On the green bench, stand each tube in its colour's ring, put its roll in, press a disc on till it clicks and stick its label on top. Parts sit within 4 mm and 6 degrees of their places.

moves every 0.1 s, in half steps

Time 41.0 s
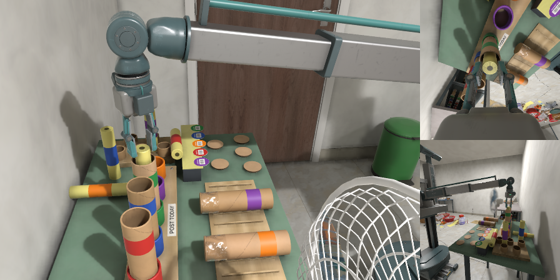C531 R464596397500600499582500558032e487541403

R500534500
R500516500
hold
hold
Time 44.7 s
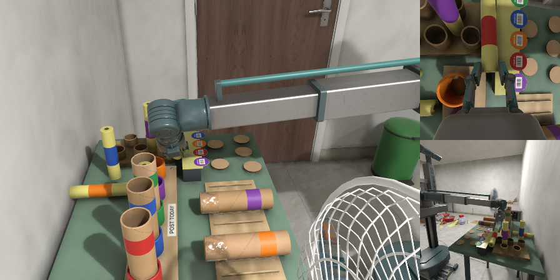C531 R475635453504579561598484515033e497588422

hold
hold
hold
hold
R496466499
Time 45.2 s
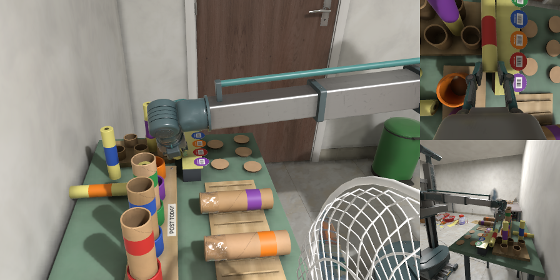C531 R475635453504579561598484515031e497588422

R490430498498500500500
R487394494492500499500
R490376486484500497500
R498374467474500497500
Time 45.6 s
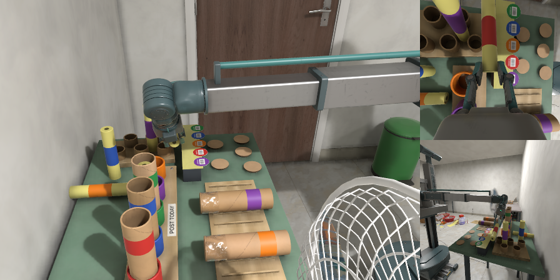C531 R473621452504581558598484515031e495575422

R510376445464500495500
R518384426458500496500
R520390414454500494500
R519396406454500494500
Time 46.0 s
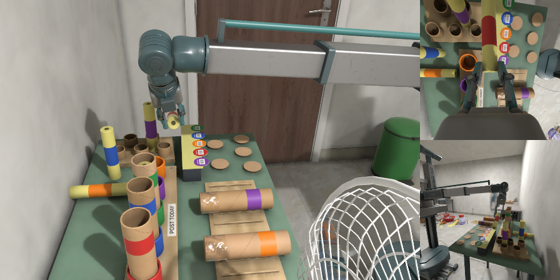C531 R475602442506592539597485519031e496552423

R518400400454500494500
R515404395452500495500
R514406393452500495500
R508410388452500495500
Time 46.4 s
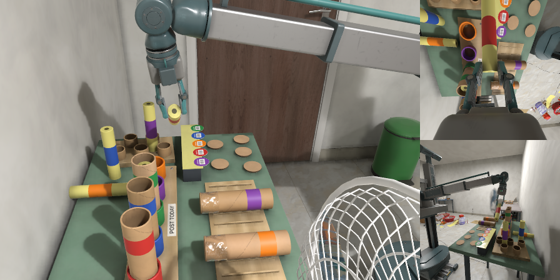C531 R478586425509599514597488522031e497534421

R505414385452500493500
R502418380452500493500
R498422380452500493500
R492426377454500496500
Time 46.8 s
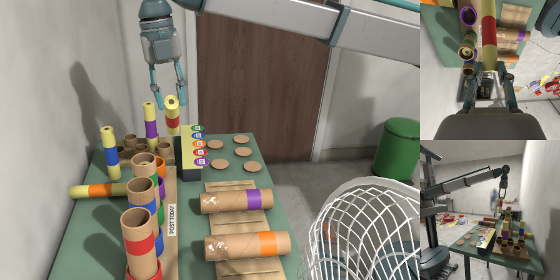C531 R479572406513598488596490525031e495522417

R489430374454500496500
R483438371452500495500
R477442370452500493500
R471450369452500493500
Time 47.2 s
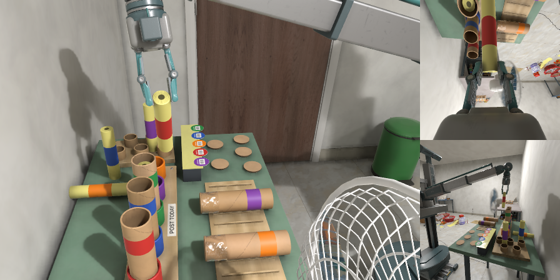C531 R477561385516591463596495528031e491516411

R465460368452500493500
R461476371454500496500
R457494380456502496500
R462516406462502495500
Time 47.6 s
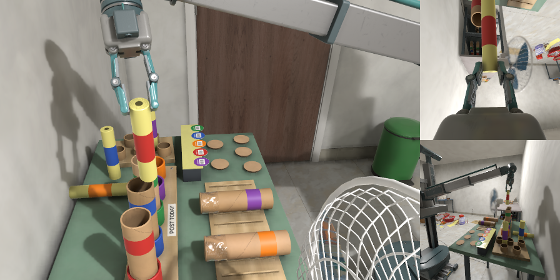C531 R471556364519579441596499529031e484517403

R471534434468502496500
R483532462
hold
R497508493496500499500
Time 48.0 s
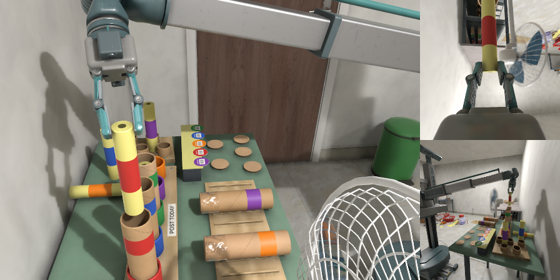C531 R467560355520569431596501528031e480526400

hold
hold
hold
R500536502
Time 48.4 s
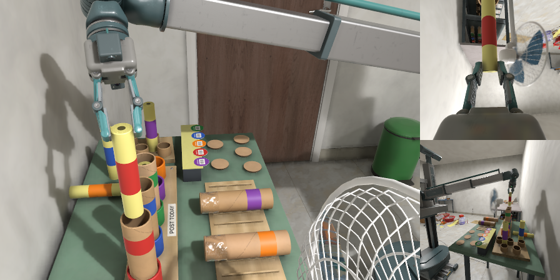C531 R467560355520569430596500528031e480527400

R500572502498500502500
R500604500
R500612500
R502612500500500500500
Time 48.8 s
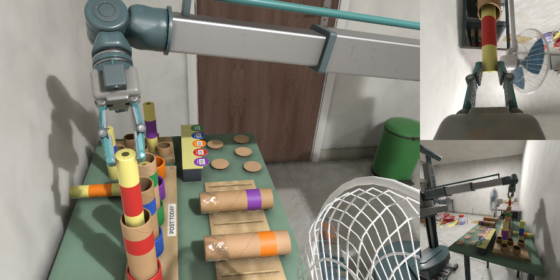C531 R467574355520568429596501528031e480539401

R502610500
R500602500
R500590500
R500570500
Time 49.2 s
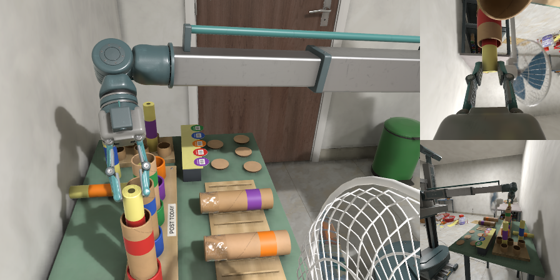C531 R467591355520568430596501528031e480554401

R500554500500500500511
R500532500
hold
hold
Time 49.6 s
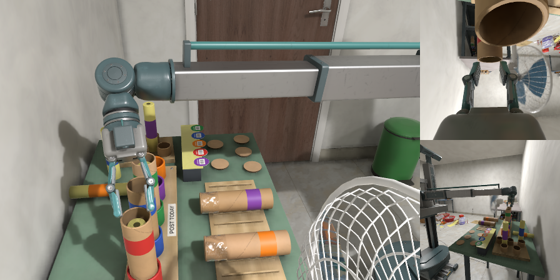C531 R467598355520568429596501528042e480561401

hold
hold
R506476503505496507500
R515452505510490514517
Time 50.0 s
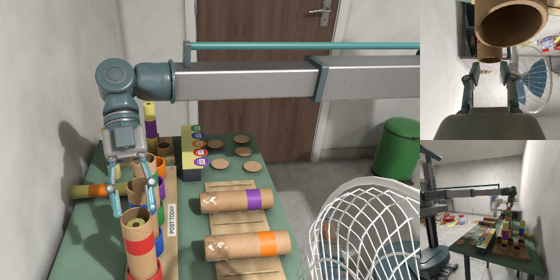C531 R467598355520569430596502529042e481560401

R535446510516482523500
R554460514521478528500
R566484518524476533500
R574500520524474533500
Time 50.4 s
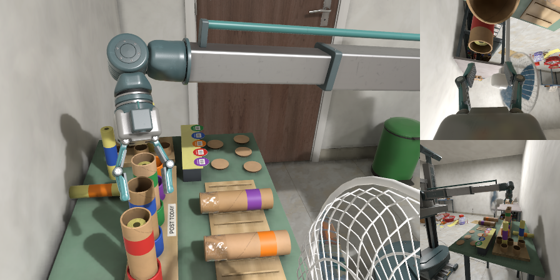C531 R475591357516578439591512539059e489549398

R573508522524474535500
R574516520524474535500
R574520520524474535500
R573524522524474533500
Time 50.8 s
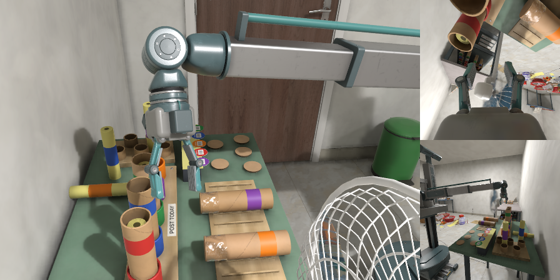C531 R487593361508587452581523554059e506546395

R571526521524476533500
R572528519524476533500
R570528519524476535500
R570530519524474535500
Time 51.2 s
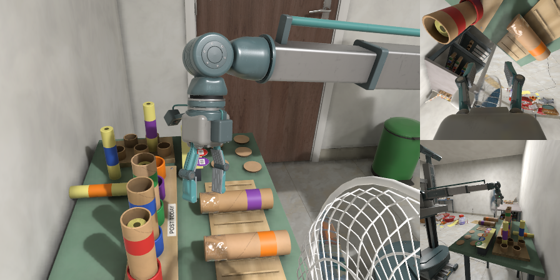C531 R498597364496593465567529568059e524547392

R570532519524474533500
R567532520524474533500
R567534521524474533500
R568534519524474535500
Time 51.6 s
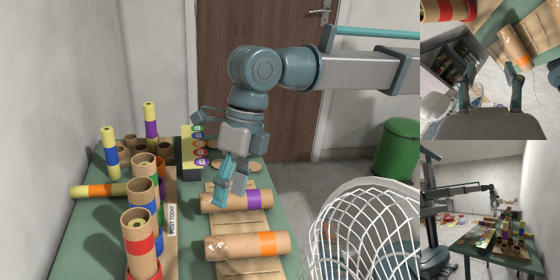C531 R509602367482595476550530581059e543551390

R568536519524474535500
R566536518522476535500
R566538518522476533500
R564538518524476533500
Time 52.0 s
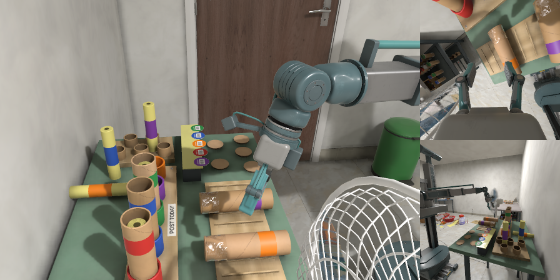C531 R520608371466593484532527591059e562558389

R564540518524474533500
R562542517524474535500
R562544517524474535500
R560544517524474535500
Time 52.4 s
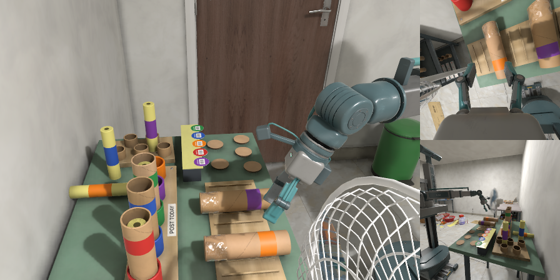C531 R530615373451586490514519597059e581567390

R558548517524476533500
R554550516522476533500
R542556514522476533500
R529556509521478530500
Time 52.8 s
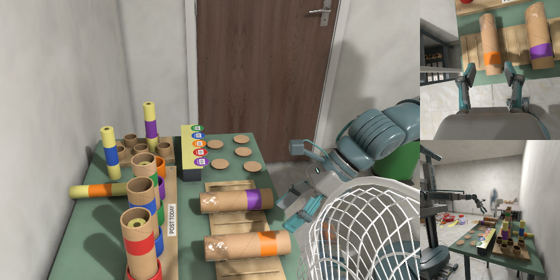C531 R539623376436577493498507600059e597579392

R515542505514484521500
hold
hold
hold
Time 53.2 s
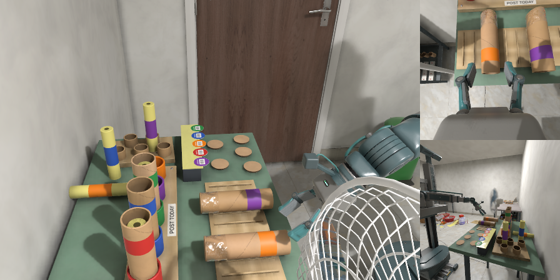C531 R541628377430571493491500600059e603586393

hold
R484528499
R466556498
R456574496
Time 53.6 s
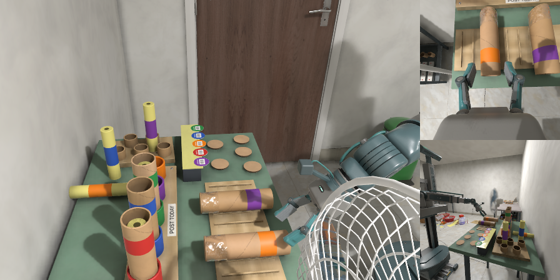C531 R538633377430571493491500600059e601588393

R458570496
R468556498
R476542500
R486526499
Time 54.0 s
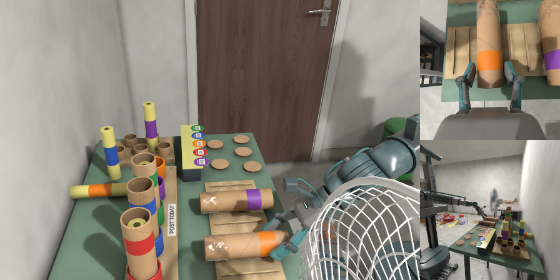C531 R533643376430571493491500600059e595597392

hold
hold
R500500500500500500489
hold
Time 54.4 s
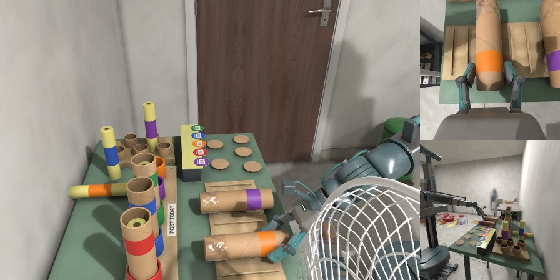C531 R532644376430571493491500600056e594598392

hold
hold
hold
hold
R500464500
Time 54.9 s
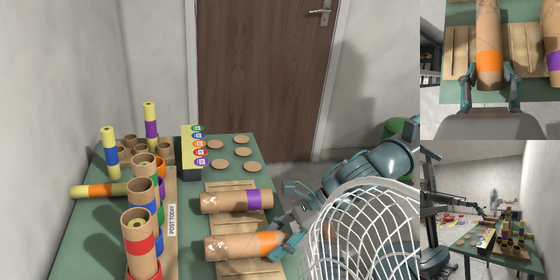C531 R532644376430571493491500600051e594598392

R500428500502498498500
R499398504508492491500
R499390508515486484500
R492394519523480476500
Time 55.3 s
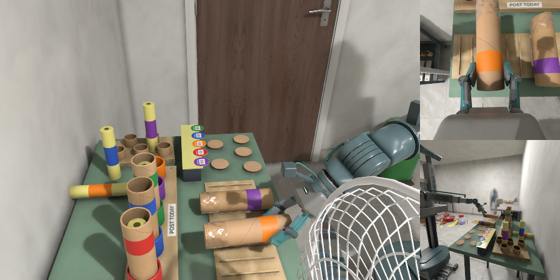C531 R532630377433574494487497599051e592586392

R486400530527476472500
R478408545528474469500
R470416553528474469500
R462426562528474469500
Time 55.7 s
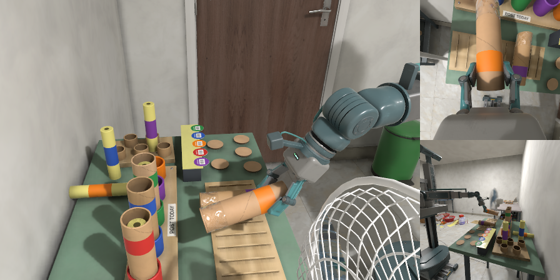C531 R529615383447585497472485595051e582568395

R455434567530474469500
R448442572530474469500
R444450573530474469500
R438456574530474469500
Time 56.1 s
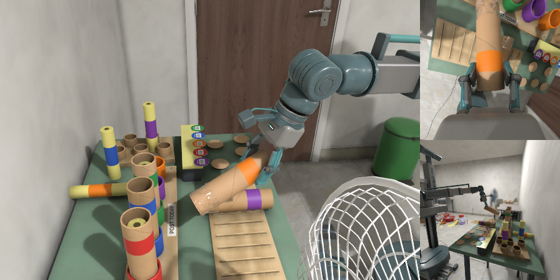C531 R521605394462592505455477586051e566555399

R434462573530474469500
R430466573530474469500
R427470574530474469500
R426474572530474467500
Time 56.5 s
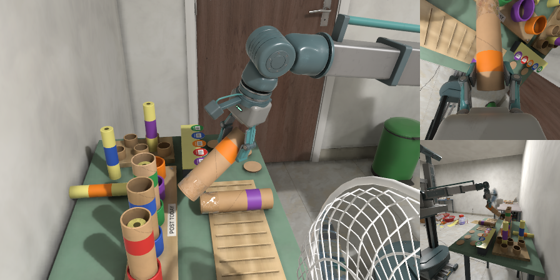C531 R510599406477596517438472574051e547548403

R424476571530474467500
R422478569528474469500
R418482568528474469500
R417484566530474469500
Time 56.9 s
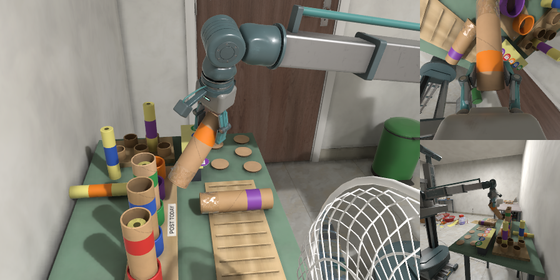C531 R497595417491595530423474559051e526545406

R415488564530474469500
R415490562530474469500
R413492563530474469500
R412494561530474469500
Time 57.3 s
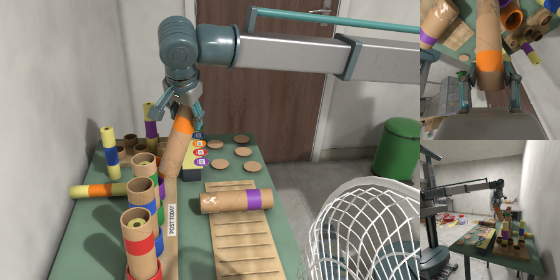C531 R483593428502589546412480543051e506546407

R410498559530474469500
R408502556530474469500
R411508555528474469500
R418516546528476471500
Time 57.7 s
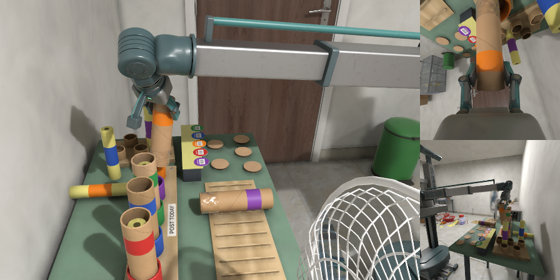C531 R469594437509579561404491527051e488551407

R432522538523478474500
R457520523517486483500
hold
R493502503
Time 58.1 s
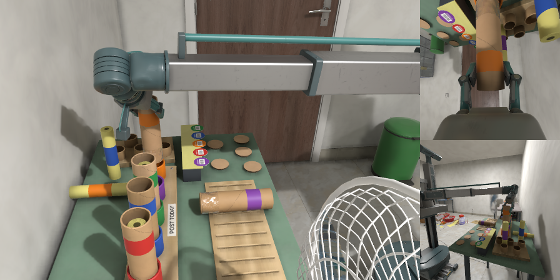C531 R460597442512570570401500517051e477558407

R500498500500498500500
hold
R500500500
hold
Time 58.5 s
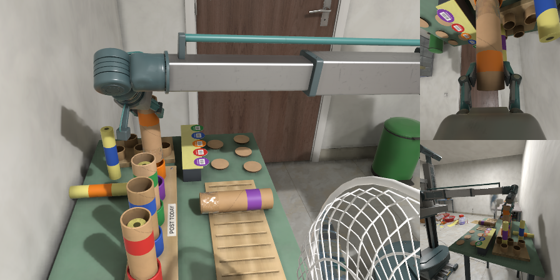C531 R460596442512570570401500516051e477558407

R500514500
R500536500
R500560500
R500572500
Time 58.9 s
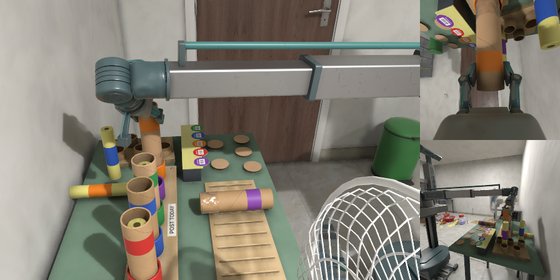C531 R460602442512570570401500516051e477562407

R500570500
R500556498
R500540498
hold
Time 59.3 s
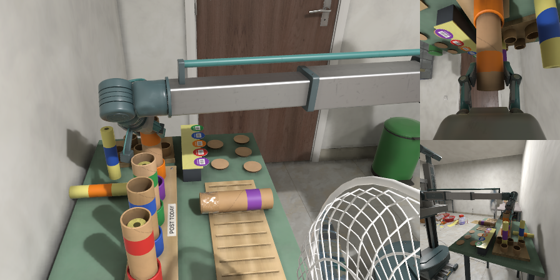C531 R460612442512570570401500516051e478571406

R500508500
hold
hold
hold
R500502500500500500513
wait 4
